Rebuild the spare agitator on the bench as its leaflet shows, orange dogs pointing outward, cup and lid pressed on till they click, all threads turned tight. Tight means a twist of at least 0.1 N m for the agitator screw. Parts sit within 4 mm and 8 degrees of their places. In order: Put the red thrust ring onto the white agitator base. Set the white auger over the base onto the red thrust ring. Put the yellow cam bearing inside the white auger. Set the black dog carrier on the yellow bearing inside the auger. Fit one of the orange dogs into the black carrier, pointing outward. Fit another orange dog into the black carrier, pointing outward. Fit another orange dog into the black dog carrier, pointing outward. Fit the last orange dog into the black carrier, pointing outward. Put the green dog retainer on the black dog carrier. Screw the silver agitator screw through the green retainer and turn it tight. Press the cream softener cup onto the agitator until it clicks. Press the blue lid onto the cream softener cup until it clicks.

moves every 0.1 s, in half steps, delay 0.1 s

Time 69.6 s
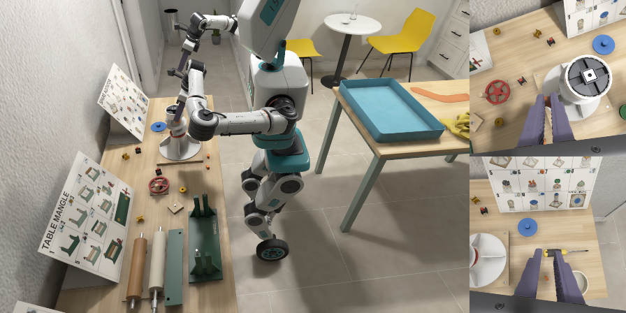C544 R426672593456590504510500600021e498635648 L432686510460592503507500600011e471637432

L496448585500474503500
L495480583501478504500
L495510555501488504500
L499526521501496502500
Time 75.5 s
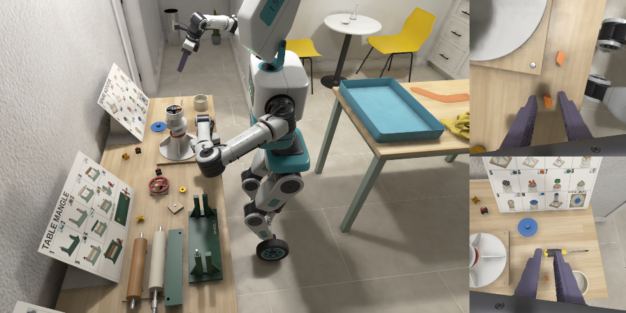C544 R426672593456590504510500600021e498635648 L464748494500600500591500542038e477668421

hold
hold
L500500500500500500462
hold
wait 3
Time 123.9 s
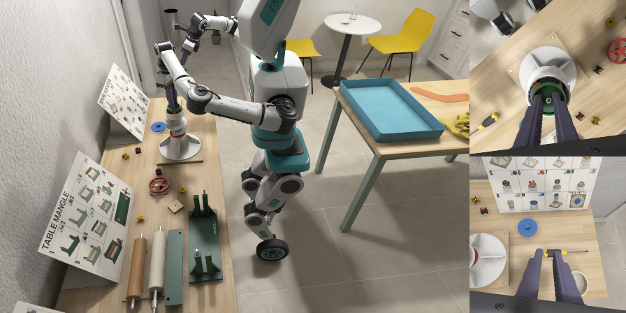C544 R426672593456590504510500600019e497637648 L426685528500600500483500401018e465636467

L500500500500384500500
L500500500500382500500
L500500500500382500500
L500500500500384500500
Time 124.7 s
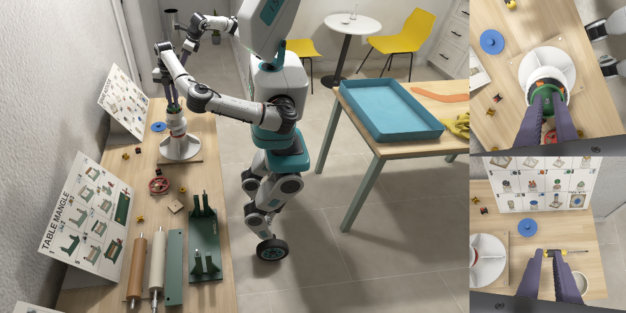C544 R426672593456590504510500600019e497637648 L427685528501600500600499493018e466635467

L500500500500382500500
L500498500498384501500
L500498500498384501500
L501500502500384500500
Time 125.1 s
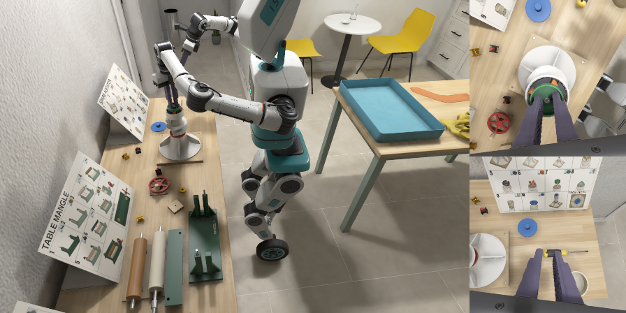C544 R426672593456590504510500600019e497637648 L426685528500600500559500580018e466633467

L500500500500384500500
L500500500500382500500
L500500500500382500500
L500500500500384500500
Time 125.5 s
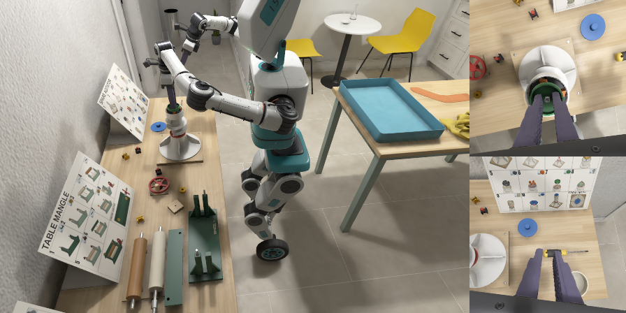C544 R426672593456590504510500600019e497637648 L427685528500600500485500599018e466632466

L500500500500384500500
L500500500500384500500
L500500500500384500500
L500500500499382498500
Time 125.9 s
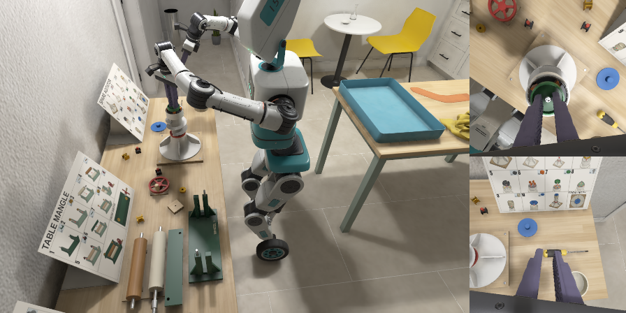C544 R426672593456590504510500600019e497637648 L426685528500600500409500541018e467629466

L500500500499386498500
L500500500500424500500
L500500500500470500500
hold
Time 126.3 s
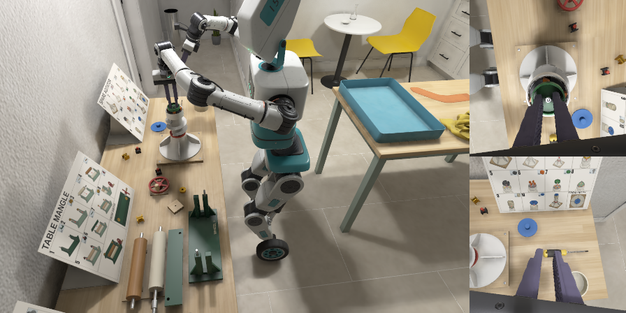C544 R426672593456590504510500600019e497637648 L427685528500600500403500477018e468628466

hold
L500500500500502500483
hold
L500500500500500500500
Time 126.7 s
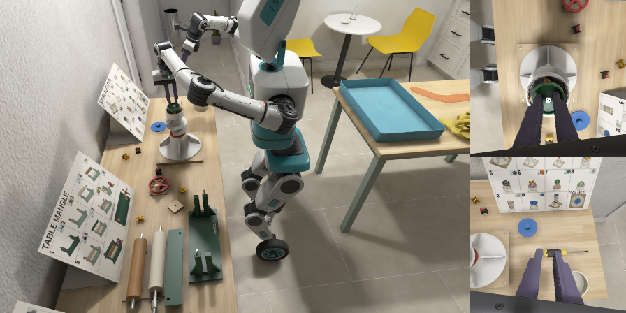C544 R426672593456590504510500600019e497637648 L426685528500600500403500474018e468628466

hold
hold
hold
hold
hold
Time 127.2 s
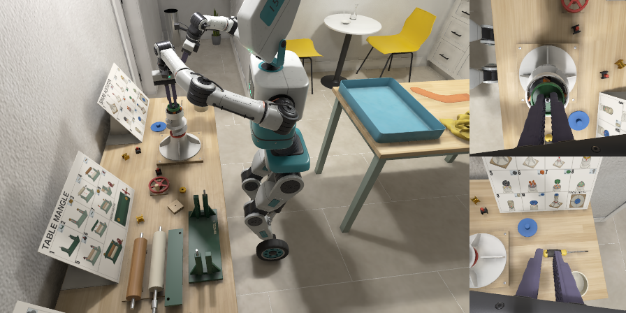C544 R426672593456590504510500600019e497637648 L426685528500600500403500474010e468628466

L503500500500504500500
L503500500500540500500
L503500500500586500500
L503500500500612500500
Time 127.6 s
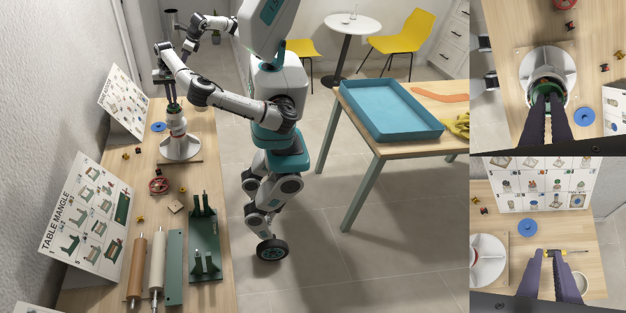C544 R426672593456590504510500600019e497637648 L426685528500600500400500495009e467628466

L503500500500618500500
L503500500500618500500
L501500502502618499500
L501500502502618499500
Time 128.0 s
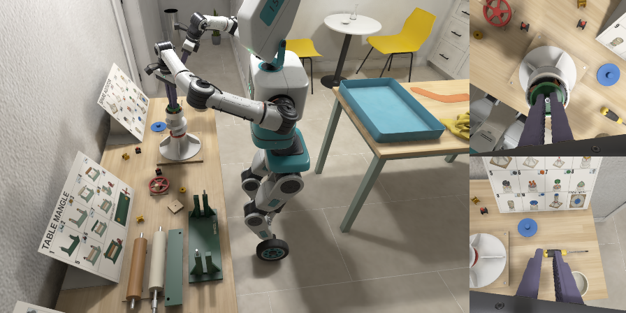C544 R426672593456590504510500600019e497637648 L426685528500600500433500574009e467630466

L501500502500618500500
L501500502500618500500
L501500502500616500500
L501500502502616499500
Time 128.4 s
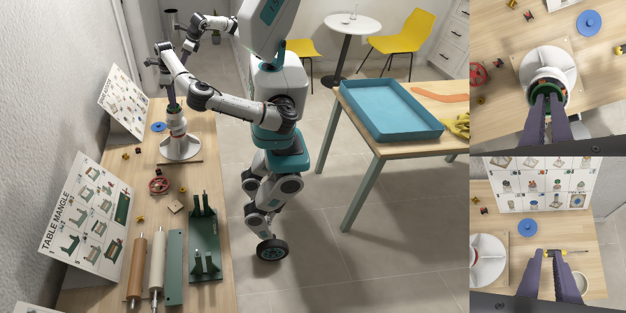C544 R426672593456590504510500600019e497637648 L426685528500600500517500599009e466632466

L501500502502618499500
L501500502502618499500
L502500503502616499500
L502500503502616499500
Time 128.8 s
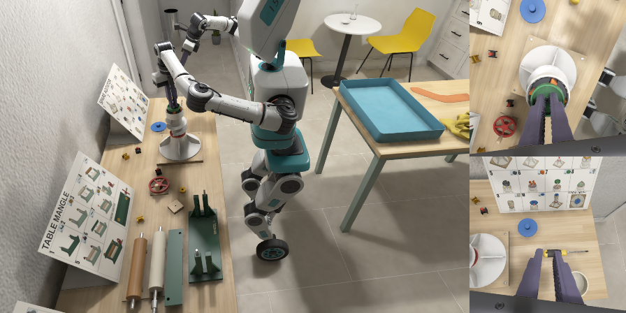C544 R426672593456590504510500600019e497637648 L426685528500600500587500549009e466634466

L502500503502618499500
L502500503502618499500
L502500503502616499500
L502500503502616499500
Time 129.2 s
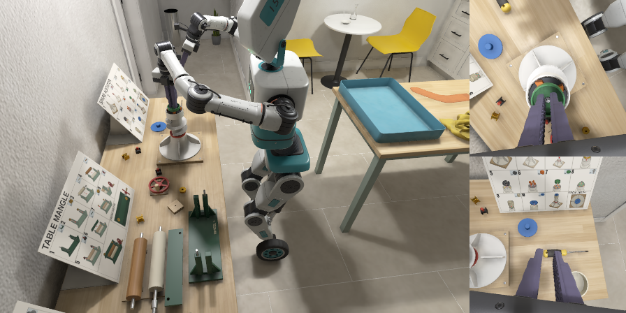C544 R426672593456590504510500600019e497637648 L426685528500600500593500463009e465635467

L502500503502618499500
L502500503500618500500
L504500502500616500500
L504500502502616499500
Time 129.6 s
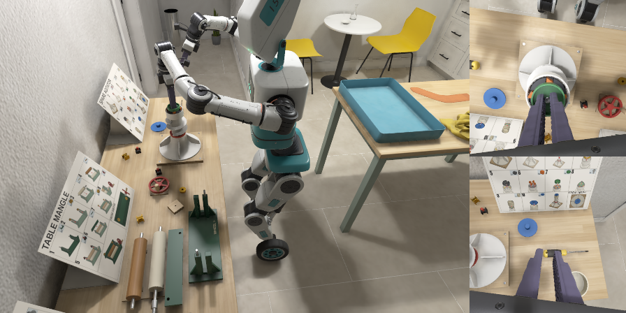C544 R426672593456590504510500600019e497637648 L426685528499600500519500402009e465636467

L504500502500618497500
L504500502500618497500
L504500502500614500500
L504500502500576500500
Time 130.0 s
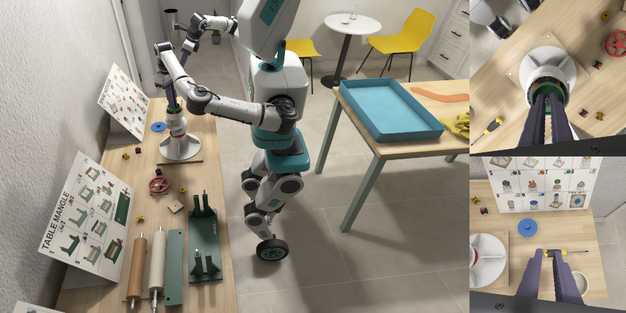C544 R426672593456590504510500600019e497637648 L426685528500600500444500417009e465637467

L504500502502530499500
hold
hold
L500500500500500500500
hold
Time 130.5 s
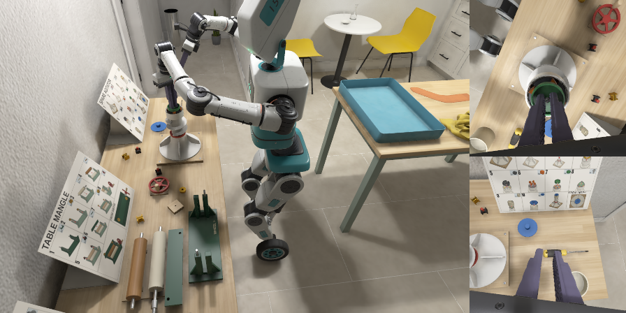C544 R426672593456590504510500600019e497637648 L426685528500600500426500433009e465637467

hold
hold
L500500500500500500510
L500500500500500500508
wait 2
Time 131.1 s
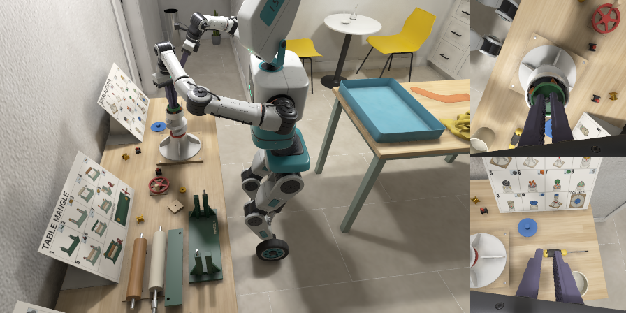C544 R426672593456590504510500600019e497637648 L426685528500600500426500433016e465637467

L500500500500498500500
L503500500499468498500
L503500500499420498500
L501500502500392500500
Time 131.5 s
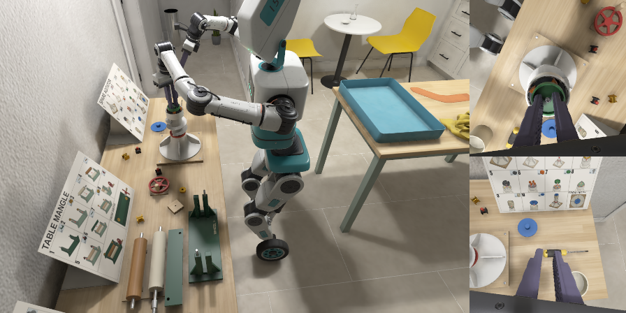C544 R426672593456590504510500600019e497637648 L426685528500600500433500426017e465637467

L500500500500384500500
L500500500500382500500
L500500500500384500500
L500500500500384500500
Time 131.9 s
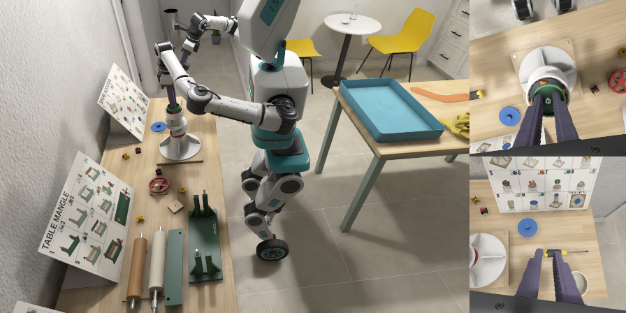C544 R426672593456590504510500600019e497637648 L426685528500600500512500401017e465636467

L500500500500384500500
L500500500500384500500
L500500500500382500500
L500500500500382500500
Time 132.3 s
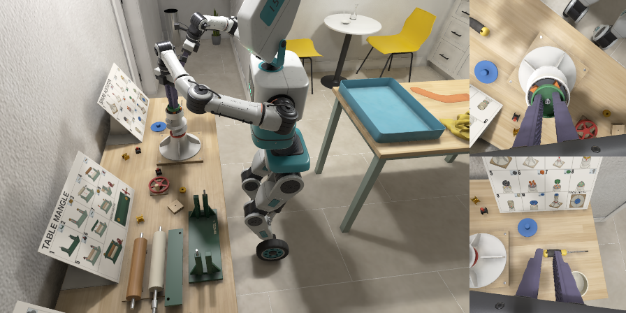C544 R426672593456590504510500600019e497637648 L427685528500600500585500447017e465635467

L500500500500384500500
L500500500500384500500
L500500500500384500500
L500498500500384500500
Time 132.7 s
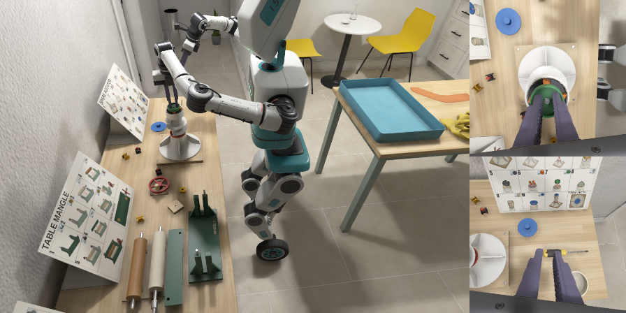C544 R426672593456590504510500600019e497637648 L427685528501600500590499543017e466634467

L500498500500384500500
L500500500500382500500
L500502500500382500500
L500500500498384501500
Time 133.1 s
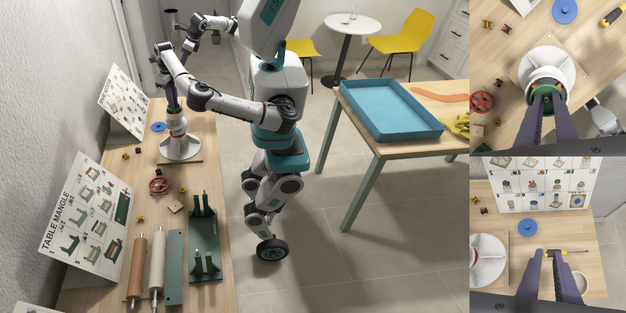C544 R426672593456590504510500600019e497637648 L427685528501600500534499594017e466633466

L500500500498384501500
L500500500500384500500
L500500500502384499500
L500500500500382500500
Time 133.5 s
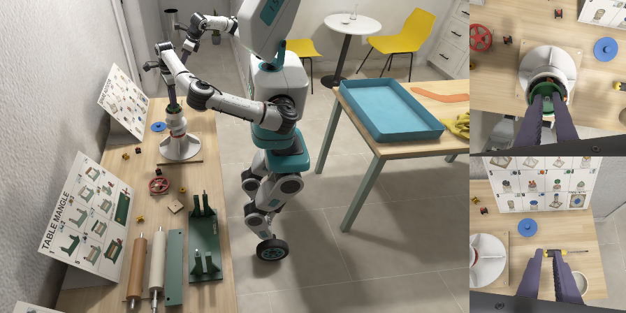C544 R426672593456590504510500600019e497637648 L427685528500600500448500586017e466631466

L500500500499382498500
L500500500500384500500
L500500500500384500500
L500500500500414500500
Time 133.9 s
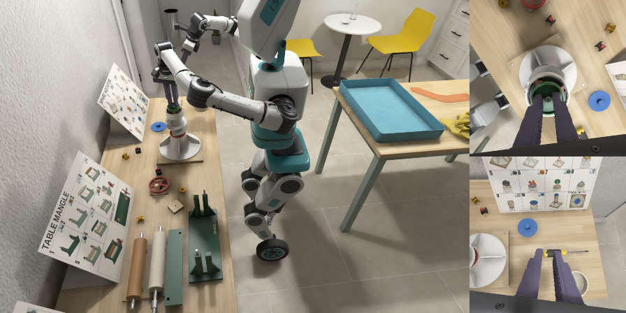C544 R426672593456590504510500600019e497637648 L426685528500600500401500513017e467629466

L500500500500462500500
hold
hold
L500500500500502500483
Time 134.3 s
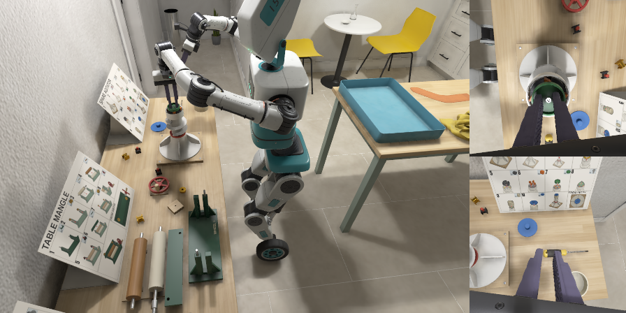C544 R426672593456590504510500600019e497637648 L427685528500600500403500474017e467628466

hold
hold
hold
hold
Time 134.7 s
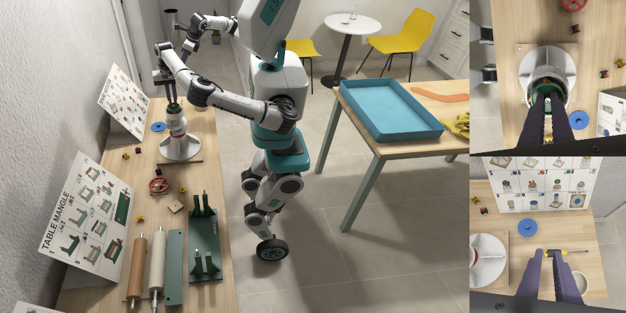C544 R426672593456590504510500600019e497637648 L426685528500600500403500475010e467628466

hold
L503500500499510498500
L503500500499554498500
L503500500500598500500
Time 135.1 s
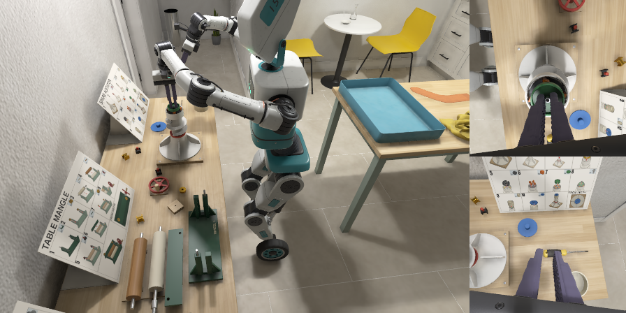C544 R426672593456590504510500600019e497637648 L426685528500600500401500483010e467628466

L503500500502616499500
L503500500502618499500
L503500500500618500500
L501500502500618500500
